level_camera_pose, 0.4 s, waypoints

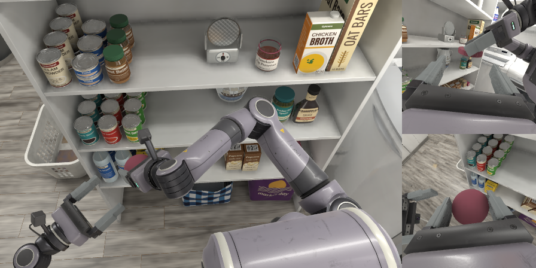R -168 666 404, -53 64 55, 72 0 69, 74. L -240 693 334, 71 -14 69, 70 0 -72, 94. Camera 1895, -1 80 60, 100 1 0
R458667351447564555572500569074 L440673334571486569570500428094

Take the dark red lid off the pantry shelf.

R457666349446564554571500570064
